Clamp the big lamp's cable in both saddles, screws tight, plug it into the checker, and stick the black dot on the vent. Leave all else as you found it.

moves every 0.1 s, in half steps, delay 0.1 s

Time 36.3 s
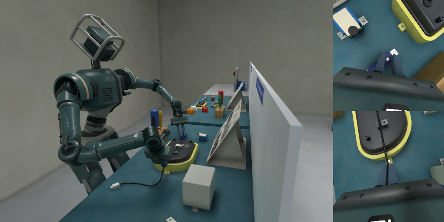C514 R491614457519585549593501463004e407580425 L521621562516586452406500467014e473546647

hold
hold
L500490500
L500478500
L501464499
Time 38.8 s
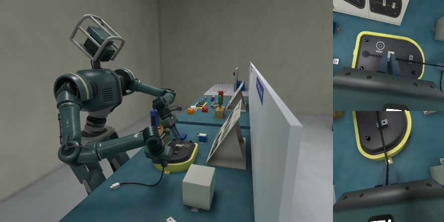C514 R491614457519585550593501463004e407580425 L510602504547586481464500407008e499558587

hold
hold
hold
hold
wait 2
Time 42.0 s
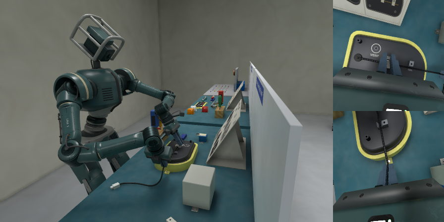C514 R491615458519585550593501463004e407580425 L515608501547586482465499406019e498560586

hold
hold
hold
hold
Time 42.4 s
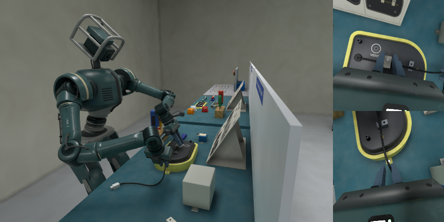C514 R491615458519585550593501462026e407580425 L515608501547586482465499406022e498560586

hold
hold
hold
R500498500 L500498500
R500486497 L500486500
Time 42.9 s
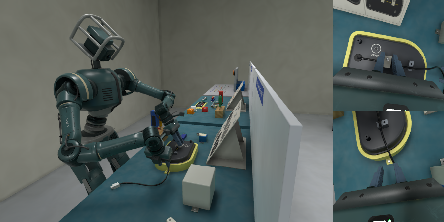C514 R491615458519585550593501462030e407580425 L515608501547587482465499406022e498560586

R498470493499500501506 L503472503500500500503
R501448490499504501500 L512458516500502500500
R502440486499512501500 L524454533500506500500
R505460477500522503500 L538468556500510500500
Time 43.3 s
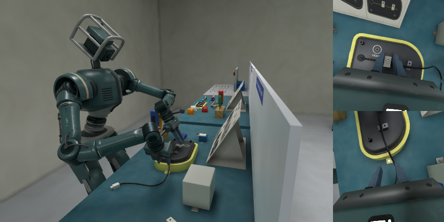C514 R492607456520585549592501460036e408577422 L516601503547586481464499407025e500556589

R505488467500530506500 L550484573500512500500
R508504459499534507500 L559492583500514500500
R508510459497536506500 L559492586500516500500
R506512457497536506500 L558494591500516500500
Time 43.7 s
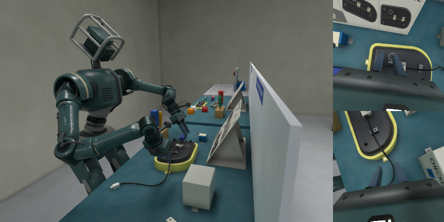C514 R492604450526586544583504444036e406575421 L525598516545586478456499410025e499553604

R506512457500536506500 L550500594500516500500
R506512457500538506500 L529514596500516500500
R506512457497538506500 L506526597500516500500e453482590
R506510457497536506500 L485536597500516500500e445480591
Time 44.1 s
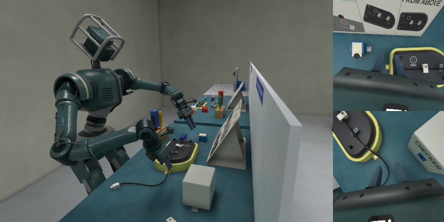C514 R494606440534588534562507422036e402575420 L535599539542586472445499417025e490548629

R506510457499536507500 L474544595500516500500e439480585
R504512457499536507500 L466546594500516500500
R504512457497536506500 L466544591500516500500
R505510456497538506500e499506504 L469542585500514500500
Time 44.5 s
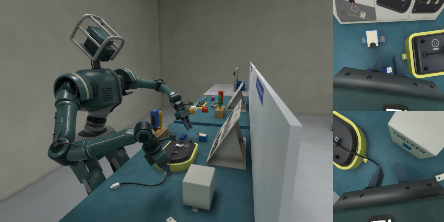C514 R495609430537590524539508408036e401575419 L530607559539586467435500424025e476544645

R505510456497538506500 L474538576500512500500
R505512459499536507500 L480528555501510501500
R505512456499536507500 L488518535
R505510456499536504500 L495508514500502500500
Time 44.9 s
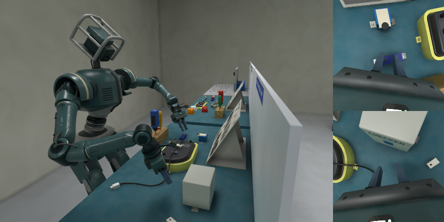C514 R496611422537592514515509402036e402576420 L525614572536586464430500429025e469540652

R504510457499536504500
R504510457497538506500
R504510457499538507500
R502512456499536507500
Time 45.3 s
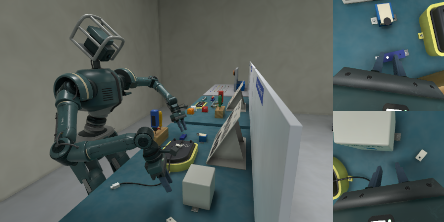C514 R496613413536593503488508401036e403575420 L524615574536586464429500430025e468540653

R502510456497536506500
R502510456497536506500
R504510457497536506500
R502510459499536507500
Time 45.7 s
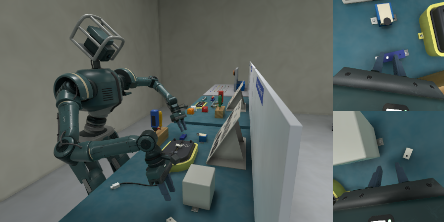C514 R497615404531595493462506408036e407575421 L525615574536586464429500430025e468540652

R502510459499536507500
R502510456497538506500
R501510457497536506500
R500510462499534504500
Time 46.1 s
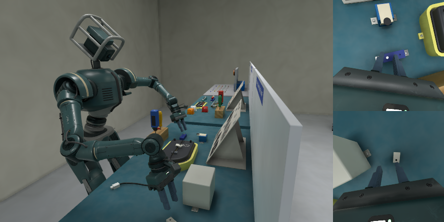C514 R497618395523596485438503422036e412573422 L525615574536586464429500430025e468540652

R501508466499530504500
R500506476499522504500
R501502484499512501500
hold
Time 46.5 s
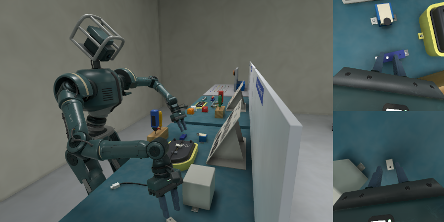C514 R497619388516597480422500438036e418571423 L525615574536586464429500430025e468540652

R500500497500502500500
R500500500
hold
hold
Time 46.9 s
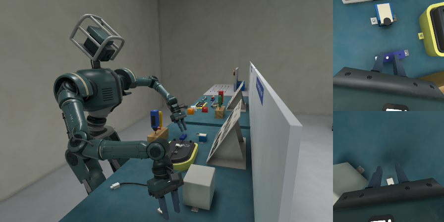C514 R497620387515597480421500439036e418571423 L525615574536586464429500430025e468540652

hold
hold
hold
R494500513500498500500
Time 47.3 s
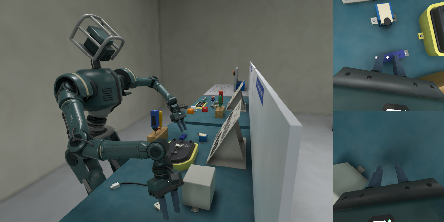C514 R497620387515597480421500439036e418571423 L525615574536586464429500430025e468540652

R484500526500496500500
R472502542500494500500e462528500
R466502555500494500500
R470502551500496500500
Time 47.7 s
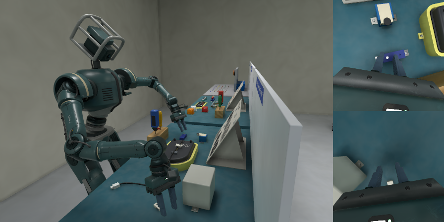C514 R493620394516597480423500436036e411576423 L525615574536586464429500430025e468540652

R479500535500496500500
R489502515
R496502504
hold
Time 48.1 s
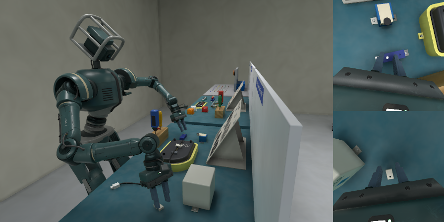C514 R489620400517596480425499434036e407578423 L525615574536586464429500430025e468540652

hold
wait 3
R494500513
R487500523
R483500528
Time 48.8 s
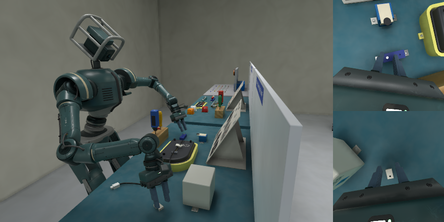C514 R489620401517597480425499434036e406578423 L525615574536586464429500430025e468540652

R483500525
R488500516501502501500
R495500506
hold
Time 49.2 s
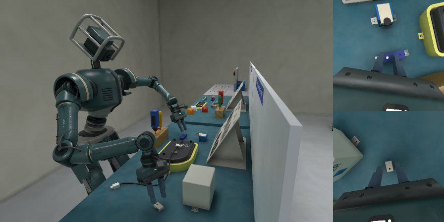C514 R486620406516597480424499435036e403579423 L525615574536586464429500430025e468540652

hold
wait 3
R500508500501498499500
R500516500
R499526499
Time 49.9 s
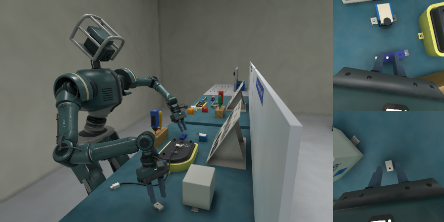C514 R486621406517597481424500434036e403580423 L525615574536586464429500430025e468540652

R500530500
R499528501
R499522501
R500512500499500499500
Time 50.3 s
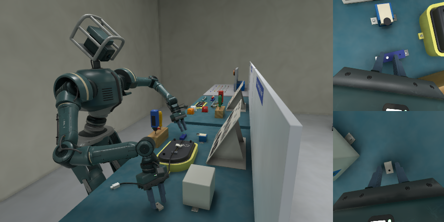C514 R486626406517597481425500434036e402581424 L525615574536586464429500430025e468540652

hold
hold
R500500500500500500482
hold
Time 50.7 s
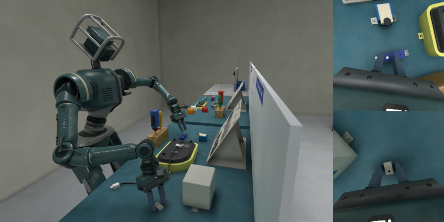C514 R486627406517597480425500434036e402581424 L525615574536586464429500430025e468540652

hold
hold
hold
hold
R501486501
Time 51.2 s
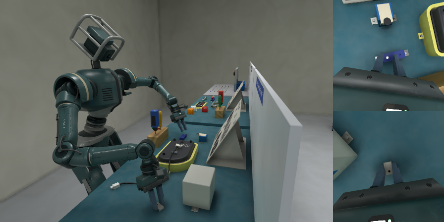C514 R486628406517597481425500434020e402581424 L525615574536586464429500430025e468540652

R501472501500498500500
R503454506500492500500
R503446511500484500500
R508460518500474500500
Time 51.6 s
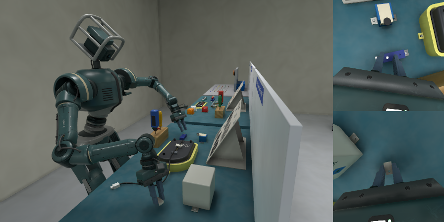C514 R486619407518597481429500430020e402579422 L525615574536586464429500430025e468540652

R513482525501468501500
R513496528501464501500
R511496529500462500500
R511494529500462500500
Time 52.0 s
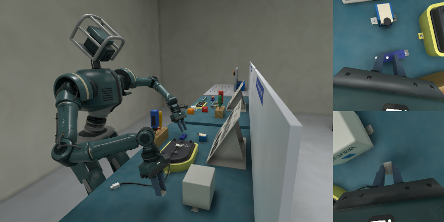C514 R489616413522597487448500414020e403577421 L525615574536586464429500430025e468540652

R514494529500462500500
R513496528500462500500
R511496529500462500500e506502503
R511496529500462500500
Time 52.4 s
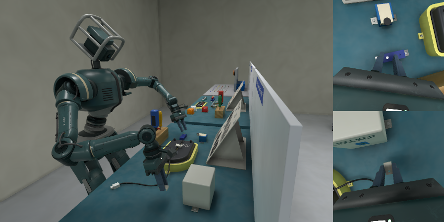C514 R491615419525597493474500403020e404576421 L525615574536586464429500430025e468540652

R511496529501462499500
R510496528500464500500
R511494529500464500500
R511496529500462500500
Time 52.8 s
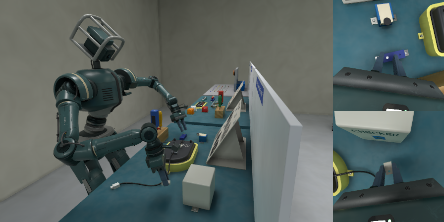C514 R494614425526597500501500400020e406576421 L525615574536586464429500430025e468540652

R511496529500462500500
R511496529500462500500
R511496529501462501500
R510494528503462500500
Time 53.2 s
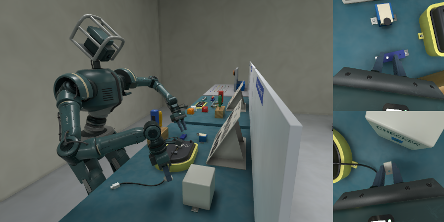C514 R496613431524597508529500404020e410575422 L525615574536586464429500430025e468540653

R509496529500464500500
R510496528499464499500
R510494528500462500500
R510494528500462500500
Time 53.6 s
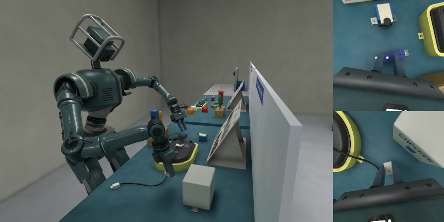C514 R498613436522597513551500414020e412574422 L525615574536586464429500430025e468540652

R510494528500462500500
R509496529500462500500
R509496529500464500500
R508496526500464500500e523498513
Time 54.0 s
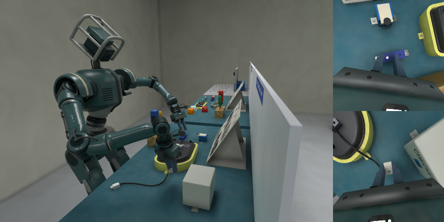C514 R500611443517597519573500432020e417572423 L525615574536586464429500430025e468540652

R508494526500462500500e525498514
R510496528501462501500
R510496528500462500500
R508494526500464500500
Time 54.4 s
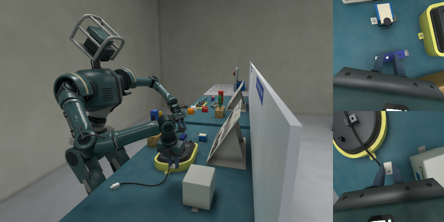C514 R502610449510597524590501457020e423571427 L525615574536586464429500430025e468540652

R507496528500464500500
R508496526500462500500
R508496526500462500500
R508494526500462500500
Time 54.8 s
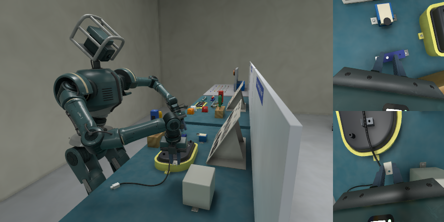C514 R504609455504597526599501484020e429569429 L525615574536586464429500430025e468540652

R508496526500462500500
R508494526500464500500
R508494526500464500500
R510494525500462500500
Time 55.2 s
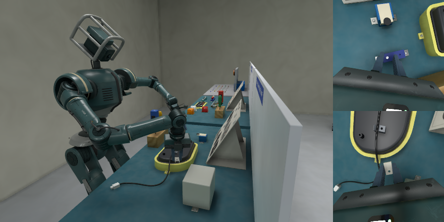C514 R506608460497597526600501508020e433567432 L525615574536586464429500430025e468540652

R510496525500462500500
R508496526500462500500
R508496526500464500500
R510496525500464500500
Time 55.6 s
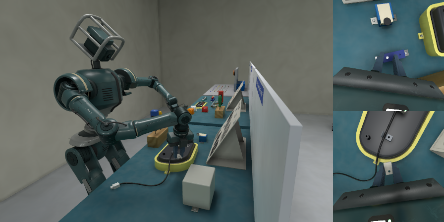C514 R508607466490597524592501538020e441563437 L525615574536586464429500430025e468540652

R508496524500464500500
R507496522500464500500
R507496522500466500500
R510498522500468500500
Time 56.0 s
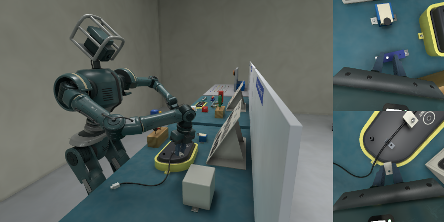C514 R510607471484596521579501561020e446560442 L525615574536586464429500430025e468540652

R510500522500468500500
R508500521500466500500
R507500522500466500500
R508500521501468499500
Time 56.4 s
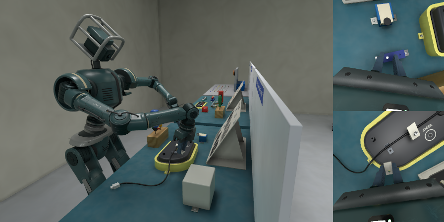C514 R511607476479596516562501578020e450557448 L525615574536586464429500430025e468540652

R510500522500468500500
R508500521500468500500
R508498518500472500500
R506500514500478500500
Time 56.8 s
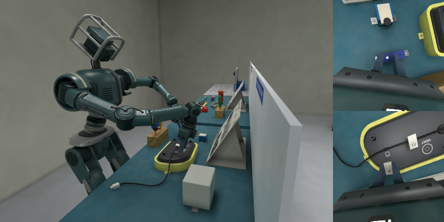C514 R513607480476596512545500589020e453555453 L525615574536586464429500430025e468540652

R505500510500486500500
hold
hold
R500500500
hold
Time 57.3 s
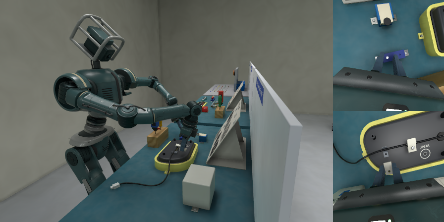C514 R514606481475596510537500593020e455554456 L525615574536586464429500430025e468540652

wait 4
R500500500500498500500
hold
hold
R494500503496500502500e497510506
R486502506492500503500e494512503
